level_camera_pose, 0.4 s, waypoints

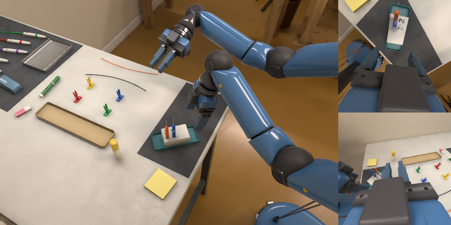R -57 600 672, -59 33 -74, -80 -13 58, 22. L 62 720 556, -25 97 -6, -22 0 98, 82. Camera 1683, -2 78 62, 100 3 0
R486650418441533426420487558022 L516680389475597494478500598082

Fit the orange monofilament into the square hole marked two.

done
